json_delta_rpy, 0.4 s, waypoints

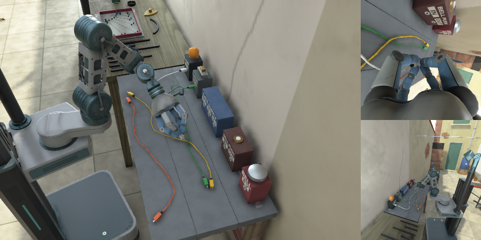R 462 -288 108, 10 -81 -57, -65 -49 58, 10, tips 0 -20 156, 10 0 153, 0 10 153, -19 0 156. Camera 48 -985 990, 36 60 -71, 86 -52 0

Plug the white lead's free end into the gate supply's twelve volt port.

{"arm": {"position": {"x": 14.3, "y": 19.0, "z": 0.9}, "rotation": {"roll": 0.4, "pitch": 0.0, "yaw": 10.6}, "grip": 0.00, "thumb": {"thumb_x": 0.0, "thumb_y": 11.7, "thumb_z": -5.6}, "index": {"index_x": -10.2, "index_y": 0.0, "index_z": -6.4}, "middle": {"middle_x": 0.0, "middle_y": -9.6, "middle_z": -5.9}, "ring": {"ring_x": 18.7, "ring_y": 0.0, "ring_z": -10.7}}}
